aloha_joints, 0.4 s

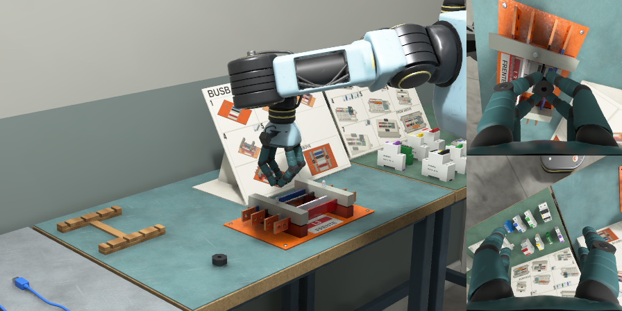R joints 95 39 -82 87 94 -102 -41, 519 -178 1139, 0 0 -100, 0 100 0, 112, tips 19 -66 131, 19 66 131, -19 66 131, -19 -66 131. L joints 49 80 -65 118 -103 80 78, 386 342 951, -1 0 -100, 77 64 0, 3, tips 19 9 131, 19 -10 130, -19 -10 130, -19 9 130. Torso joints 784. Base. Camera -1103 994 1511, 90 -32 -30, -34 -94 0
[0.858, 1.397, -1.134, 2.067, -1.803, 1.399, 1.354, 0.03, 0.019, 0.009, 0.131, 0.019, -0.010, 0.130, -0.019, -0.010, 0.130, -0.019, 0.009, 0.130, 1.667, 0.673, -1.432, 1.519, 1.635, -1.773, -0.714, 1.00, 0.019, -0.066, 0.131, 0.019, 0.066, 0.131, -0.019, 0.066, 0.131, -0.019, -0.066, 0.131, 0.784, 0.000, 0.000, 0.000]

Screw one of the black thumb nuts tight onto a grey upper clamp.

[0.917, 1.102, -1.134, 2.068, -1.892, 1.570, 2.188, 0.04, 0.018, 0.010, 0.131, 0.019, -0.011, 0.131, -0.019, -0.011, 0.130, -0.019, 0.010, 0.130, 1.666, 0.674, -1.432, 1.520, 1.635, -1.772, -0.714, 1.00, 0.019, -0.066, 0.131, 0.019, 0.066, 0.131, -0.019, 0.066, 0.131, -0.019, -0.066, 0.131, 0.784, 0.000, 0.000, 0.000]
